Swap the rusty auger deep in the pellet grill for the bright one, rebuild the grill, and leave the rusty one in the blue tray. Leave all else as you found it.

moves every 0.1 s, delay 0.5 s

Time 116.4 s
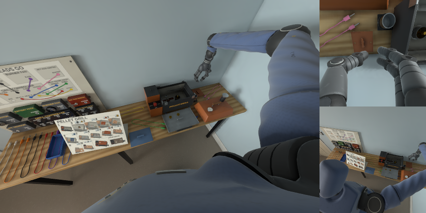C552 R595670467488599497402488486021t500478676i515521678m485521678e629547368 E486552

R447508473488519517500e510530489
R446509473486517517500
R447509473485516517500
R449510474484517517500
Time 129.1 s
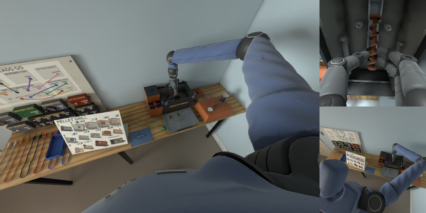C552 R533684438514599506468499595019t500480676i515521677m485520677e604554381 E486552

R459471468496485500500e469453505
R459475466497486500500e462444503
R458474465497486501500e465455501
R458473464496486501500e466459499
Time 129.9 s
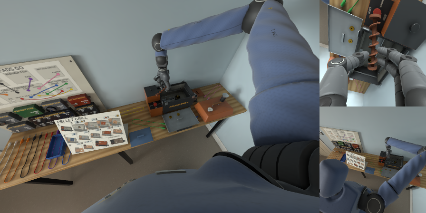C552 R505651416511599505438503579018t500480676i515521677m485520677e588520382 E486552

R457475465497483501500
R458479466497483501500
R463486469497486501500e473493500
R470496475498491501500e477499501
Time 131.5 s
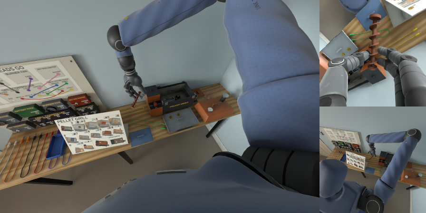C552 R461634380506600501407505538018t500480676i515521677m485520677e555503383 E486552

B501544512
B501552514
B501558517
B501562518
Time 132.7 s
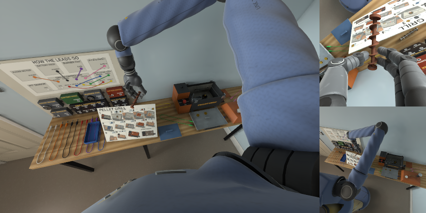C552 R461634380506600501407505538018t500480676i515521677m485520677e555503382 E486552

B501525507
B500515504
hold
hold
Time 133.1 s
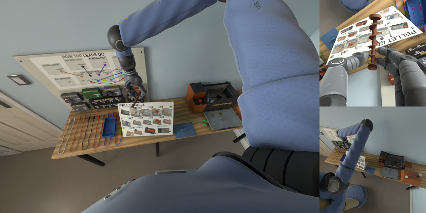C552 R463634381506600501408506538018t500480676i515521677m485520677e557503383 E486552

Rt500532484m500473488
hold
hold
hold
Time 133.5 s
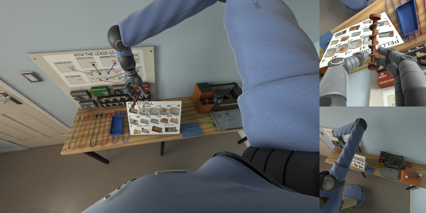C552 R462634381506600501408506538018t500480676i515521677m485520677e557503383 E486552

hold
hold
hold
R481502499499495501500
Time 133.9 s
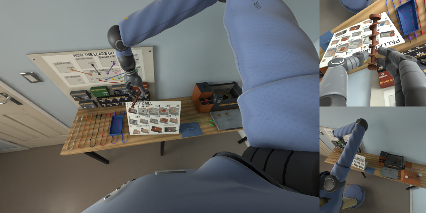C552 R461634381506600501407505538018t500479676i515521677m485520677e555503382 E486552

R460506498499490501500
R445509498499488501500e451510501
R439511498499486501500e446509498
R439511498499486502500e448510496
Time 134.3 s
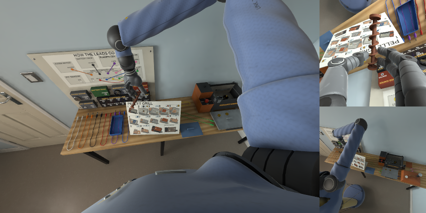C552 R462634381506600501407505538018t500479676i515521677m485520677e555503383 E486552

R440511498498485503500e450514495
R443515499498484503500e452517494
R445521499499484503500e452521493
R451531499499486503500e456528494
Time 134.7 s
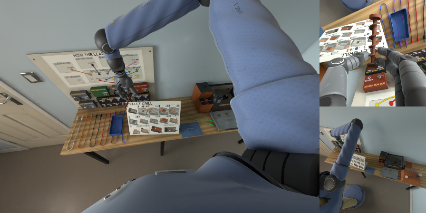C552 R440638381505600499402505521018t500479676i515521677m485520677e535507382 E486552

R458542499499489503500e458534494
R470550499500494502500e467538496
R481556499e474543498
R491559499e482546500
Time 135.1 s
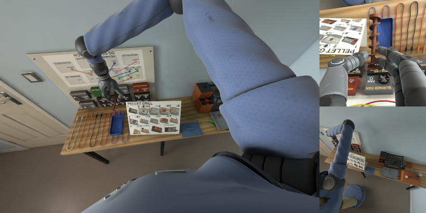C552 R415646381502600497400502497018t500479676i515521677m485520677e512513379 E486552

R498561499e488548501
R501560499e492546501
R501558499e491545498
R501552499e496549499
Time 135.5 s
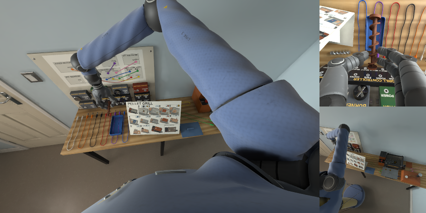C552 R402667381501600496401501486018t500479676i515521677m485520677e497529377 E486552

R501545499e500551500
R502533499e500538499
R501524499e497524497
R500515499e497515497
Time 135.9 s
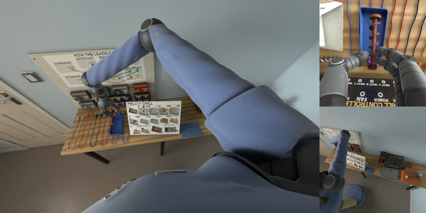C552 R400694381501600496401500486018t500479676i515521677m485520677e491548376 E486552

R500511498e496510497
R500505498
hold
hold
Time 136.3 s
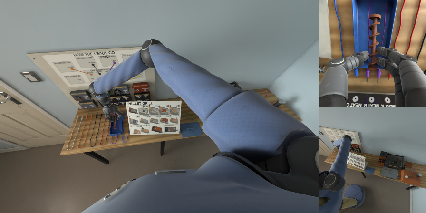C552 R401710381501600497401500487018t500479676i515521677m485520677e491563376 E486552

hold
hold
hold
R501499499
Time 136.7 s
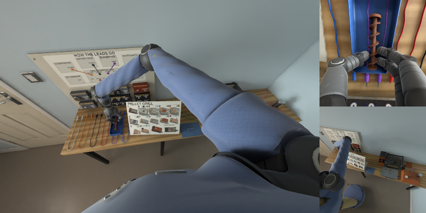C552 R401714381500600497401500487018t500479676i515521677m485520677e490566375 E486552

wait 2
R500499499
hold
R500500499t500524489i500480492m500479491
Rt500508497i500493498m500493498
R500499499t500499500i500501500m500501500
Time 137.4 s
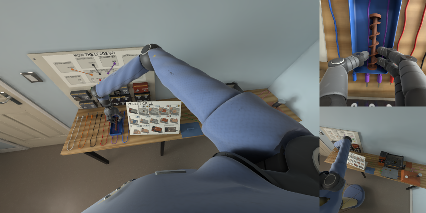C552 R401714381500600497401500487019t500479676i515521677m485520677e491566376 E486552

Rt500498500i500502500m500502500
Ri500502500m500502500
hold
R500498499m500501500
R500493499
R500486499t500496500i500503500m500504500
R500476501t500491500i500508500m500508500
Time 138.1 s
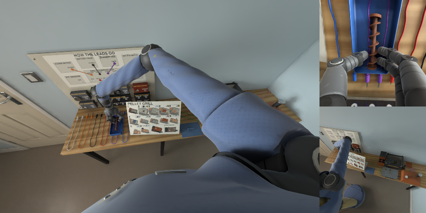C552 R401714381500600497401500487024t500476676i515523677m485522678e491566376 E486552

R501471504500502500500m500508500
R502476508500511500500
R504487510501521499500e507501503
R503494513501526499500e506507502
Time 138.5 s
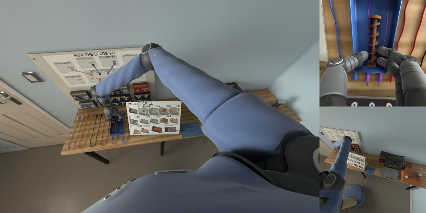C552 R401711381500600497401500487025t500476676i515523677m485523678e492564376 E486552

R503496514501527499500
R506498514502527500500t500499500
R508500515502527500500
R510502515501527500500
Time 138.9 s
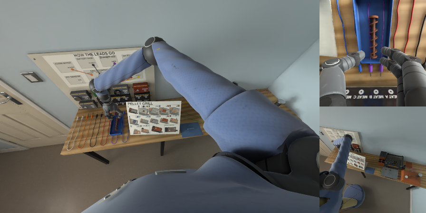C552 R402702384500600498400500503040t500468676i515531678m485531678e495560378 E486552

R512503514501527499500e510512502
R513503513501527499500
R513503512500527500500
R515505512500527500500
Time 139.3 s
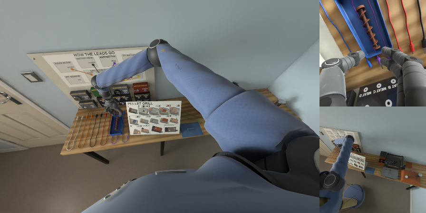C552 R405701391500600499410500543041t500467676i515531678m485531678e501564380 E486552

R516505512501527500500
R515504510501524500500e513512503
R513504508500521500500e510509502
R510502507500517500500
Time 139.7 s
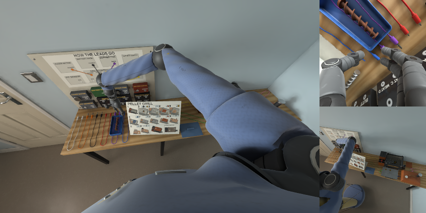C552 R411704397500600500436500576041t500467676i515531678m485531678e507570382 E486552

R508502505500512500500
R503501501500506500500
hold
hold
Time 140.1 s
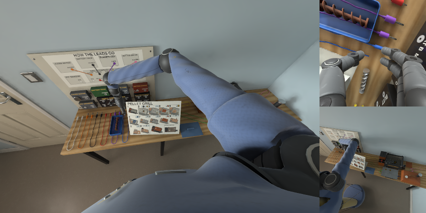C552 R417706402500600500468500595041t500467676i515531678m485531678e514575383 E486552

hold
hold
hold
hold
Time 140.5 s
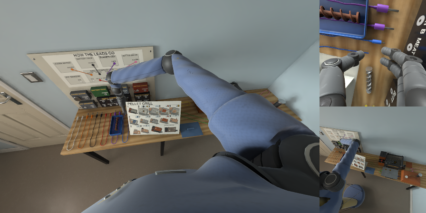C552 R419707404500600500479500598041t500467676i515531678m485531678e516577384 E486552

R499498498
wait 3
R519502501500499499500t500501500i500499500m500499500
R539506504t500509498i500493499m500492499
R546507506501498500500t500502500i500499500m500498500e539500509
R544506506t500511497i500492498m500491498e539500507
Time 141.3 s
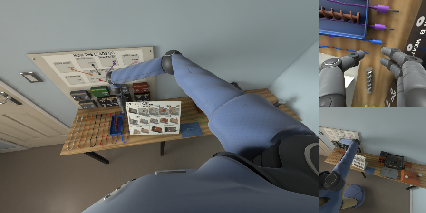C552 R419706404500600500479500598041t500467676i515531678m485531678e516576384 E486552

R540503506500499500500t500497502i500501501m500501501e535501505
R536503506t500498502m500502501e530500504
R530501506t500495502e525499503
R525500505e521500502
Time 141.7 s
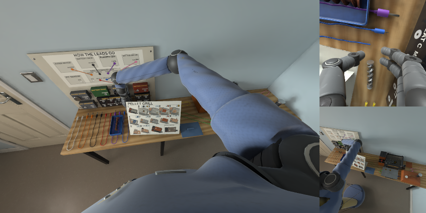C552 R433709405500600501477500597033t500472675i515527677m485527677e528576387 E486552

R515499503
R505499500
hold
hold
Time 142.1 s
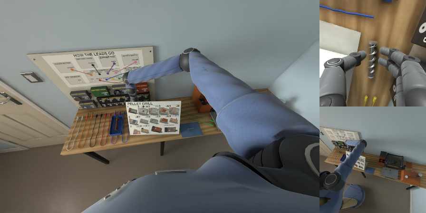C552 R448710408500600501476499597034t500471677i515528678m485528678e543575389 E486552

R499499499
R500501499
R500504500
R500505500
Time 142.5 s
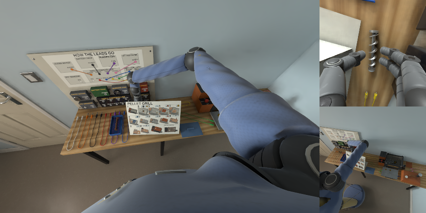C552 R452710409500600500476500597036t500470677i515528678m485528678e546575389 E486552

R500504499
R500504499
R500504499
R499504498
